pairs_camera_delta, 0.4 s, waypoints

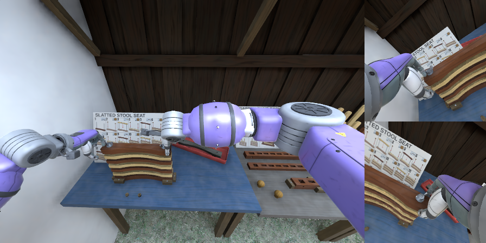R -61 116 529, -14 83 55, 4 -55 84, 23, tips 15 19 124, 15 70 125, 6 45 63, -10 43 56. L -337 114 497, 1 67 74, -3 74 -67, 29, tips 15 -14 124, 16 -72 125, 6 -44 74, -10 -40 66. Base. Head 2 33. Camera 1450, 0 -84 -55

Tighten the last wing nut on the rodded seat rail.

R: position x=+0 y=+2 z=+1 rotation rx=-0.1 ry=-0.2 rz=-0.2 grip=-15 thumb thumb_x=-1 thumb_y=+21 thumb_z=-5 index index_x=+4 index_y=-22 index_z=-6 middle middle_x=+0 middle_y=+0 middle_z=+0 ring ring_x=+0 ring_y=+0 ring_z=+0 | L: position x=+7 y=-10 z=+17 rotation rx=+0.0 ry=-0.2 rz=-0.1 grip=+4 thumb thumb_x=+0 thumb_y=+0 thumb_z=+0 index index_x=-1 index_y=-9 index_z=+0 middle middle_x=+0 middle_y=+0 middle_z=+0 ring ring_x=+0 ring_y=+1 ring_z=+0 | base forward=+0 left=+0 turn_left=+0.0
